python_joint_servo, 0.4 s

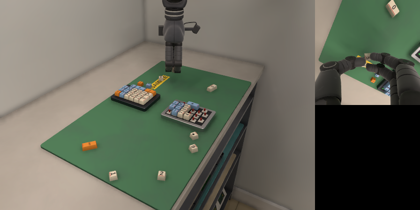R joints 98 29 -107 79 -78 9 -9, 901 -203 56, 0 0 -100, -86 52 0, 4, tips 0 -16 159, 15 15 161, -15 7 158. Torso joints 694. Base. Camera 194 257 458, 73 -41 -55, -49 -87 -1
arm.servo_j([1.712, 0.508, -1.876, 1.383, -1.356, 0.156, -0.155])
arm.gripper.move(0.004)
arm.move_thumb(0.000, -0.016, 0.159)
arm.move_index(0.015, 0.015, 0.161)
arm.move_middle(-0.015, 0.007, 0.158)
torso.move(0.694)
base.move(0.000, 0.000, 0.000)

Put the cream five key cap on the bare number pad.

arm.servo_j([1.665, 0.565, -1.771, 1.561, -1.420, 0.078, 0.591])
arm.gripper.move(0.000)
arm.move_thumb(0.000, -0.011, 0.156)
arm.move_index(0.015, 0.008, 0.158)
arm.move_middle(-0.015, 0.008, 0.159)
